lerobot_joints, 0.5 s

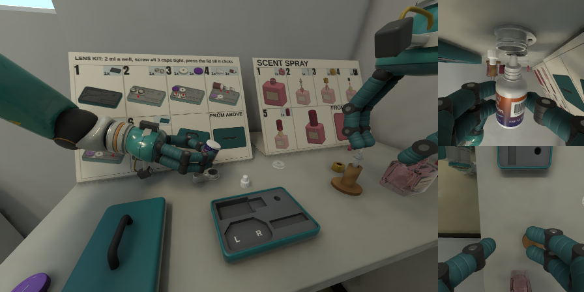R joints 102 100 -87 142 96 -75 60, 313 -289 131, -1 0 -100, 100 6 -1, 32, tips 0 -25 145, 12 24 147, -12 24 147. L joints 107 38 -129 85 -129 -48 121, 466 -63 65, -13 -95 -27, 99 -14 0, 26, tips 0 22 145, 12 -21 146, -12 -21 146. Torso joints 445. Base. Head -14 26. Camera 194 -23 216, 87 -22 -44, -25 -97 0
{"right_j1.pos": 102.3, "right_j2.pos": 99.8, "right_j3.pos": -87.0, "right_j4.pos": 141.7, "right_j5.pos": 96.5, "right_j6.pos": -75.0, "right_j7.pos": 59.9, "right_grip.pos": 25, "right_thumb_x.pos": 0.0, "right_thumb_y.pos": -25.1, "right_thumb_z.pos": 145.5, "right_index_x.pos": 11.5, "right_index_y.pos": 24.0, "right_index_z.pos": 146.7, "right_middle_x.pos": -11.5, "right_middle_y.pos": 24.0, "right_middle_z.pos": 146.7, "left_j1.pos": 107.4, "left_j2.pos": 38.3, "left_j3.pos": -129.0, "left_j4.pos": 84.8, "left_j5.pos": -128.6, "left_j6.pos": -48.1, "left_j7.pos": 120.6, "left_grip.pos": 20, "left_thumb_x.pos": 0.0, "left_thumb_y.pos": 21.7, "left_thumb_z.pos": 145.1, "left_index_x.pos": 11.5, "left_index_y.pos": -21.2, "left_index_z.pos": 146.3, "left_middle_x.pos": -11.5, "left_middle_y.pos": -21.3, "left_middle_z.pos": 146.4, "t1.pos": 444.9, "forward.pos": 0.0, "left.pos": 0.0, "turn_left.pos": 0.0, "pan.pos": -14.2, "tilt.pos": 25.8}

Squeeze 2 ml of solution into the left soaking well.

{"right_j1.pos": 102.3, "right_j2.pos": 99.8, "right_j3.pos": -87.0, "right_j4.pos": 141.7, "right_j5.pos": 96.5, "right_j6.pos": -75.0, "right_j7.pos": 59.9, "right_grip.pos": 26, "right_thumb_x.pos": 0.0, "right_thumb_y.pos": -25.9, "right_thumb_z.pos": 145.5, "right_index_x.pos": 11.5, "right_index_y.pos": 24.1, "right_index_z.pos": 146.7, "right_middle_x.pos": -11.5, "right_middle_y.pos": 23.7, "right_middle_z.pos": 146.5, "left_j1.pos": 107.4, "left_j2.pos": 38.3, "left_j3.pos": -129.0, "left_j4.pos": 84.8, "left_j5.pos": -128.6, "left_j6.pos": -48.1, "left_j7.pos": 120.6, "left_grip.pos": 9, "left_thumb_x.pos": 0.0, "left_thumb_y.pos": 9.2, "left_thumb_z.pos": 140.8, "left_index_x.pos": 11.5, "left_index_y.pos": -12.0, "left_index_z.pos": 144.0, "left_middle_x.pos": -11.5, "left_middle_y.pos": -12.0, "left_middle_z.pos": 144.0, "t1.pos": 444.9, "forward.pos": 0.0, "left.pos": 0.0, "turn_left.pos": 0.0, "pan.pos": -14.3, "tilt.pos": 25.7}
